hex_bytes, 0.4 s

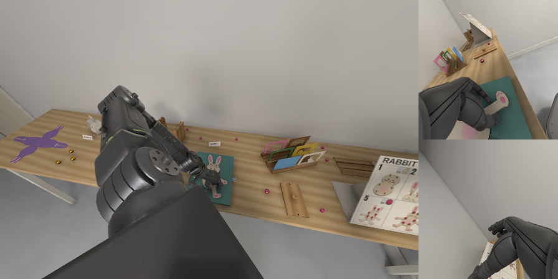R 561 123 -40, 27 21 94, 96 -5 -27, 81, tips 13 -10 103, 18 89 104, 3 90 105, -11 90 102, -24 88 86. L 21 643 298, 4 97 -24, -99 0 -17, 16, tips 13 -20 104, 12 -60 105, 6 -38 53, -8 -36 47, -18 -35 43. Base. Head 56 46. Camera 670, 0 72 69, 100 0 0

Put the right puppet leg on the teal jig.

80080080080080080000080080080080080080080080080080080080080080080082782B59084180776ACC880080C7FF8008207FF80080E83980280981E7FC80E818800800800800800
